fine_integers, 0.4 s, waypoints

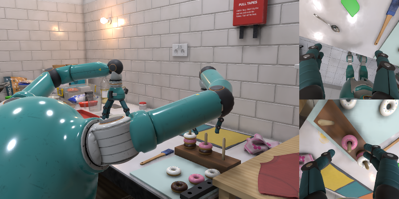R 638 -250 910, 1 1 -100, -58 82 1, 71, tips 0 -45 145, 12 44 147, -12 44 147. L 509 134 940, 0 0 -100, 0 -100 0, 126, tips 0 75 145, 12 -74 147, -12 -74 147. Base. Camera -360 -654 1246, 81 56 -19, 57 -82 -2
63790,-24969,91001,-9474,29859,156,7129,0,-4471,14547,1151,4361,14663,-1152,4375,14663,50860,13360,93962,31415,-4,-6,12610,0,7514,14544,1152,-7403,14656,-1151,-7404,14655,0,0,0

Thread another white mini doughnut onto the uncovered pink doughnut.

63627,-25101,92224,-9475,29859,153,7193,0,-4570,14547,1152,4398,14664,-1152,4413,14664,50869,13360,94028,31412,0,2,12610,0,7514,14544,1151,-7404,14656,-1151,-7404,14655,4,0,0
